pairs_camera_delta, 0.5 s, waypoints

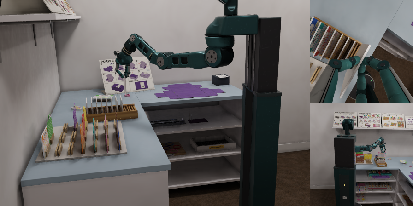R -186 -167 2025, -3 83 56, 98 -8 18, 0, tips 0 -12 152, 6 3 152, -5 3 151. Base. Camera 603, -4 -97 -26

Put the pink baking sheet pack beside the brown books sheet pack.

position x=+3 y=+87 z=+23 rotation rx=-0.5 ry=-0.1 rz=+0.1 grip=+31 thumb thumb_x=+0 thumb_y=+28 thumb_z=-18 index index_x=-29 index_y=-18 index_z=-27 middle middle_x=+30 middle_y=-17 middle_z=-28 | base forward=+0 left=+0 turn_left=+0.0
